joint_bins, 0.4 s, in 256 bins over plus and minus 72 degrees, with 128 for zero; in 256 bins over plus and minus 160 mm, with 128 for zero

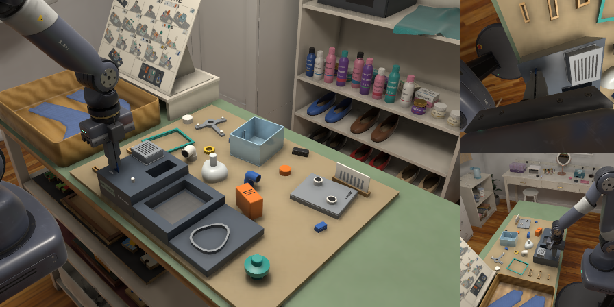R joints -5 25 118 0 37 -84, 362 25 107, 0 0 -100, 100 -2 0, 1. Torso joints 538. Base. Camera -80 -790 716, 59 58 -56, 69 -72 -2

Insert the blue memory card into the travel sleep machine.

128 132 129 128 124 128 1 128 128 128 128
